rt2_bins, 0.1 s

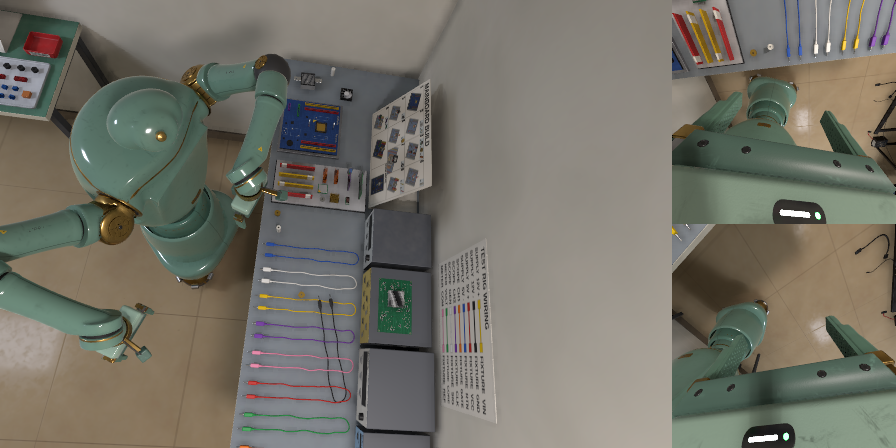R 300 -458 276, 0 0 -100, 0 -100 0, 110. L 410 -34 319, 0 0 -100, 0 -100 0, 110. Base. Camera 647 -354 1371, 0 34 -94, 91 40 14

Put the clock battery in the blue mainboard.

0 128 128 128 128 128 128 0 130 131 124 128 128 124 7 128 128 128
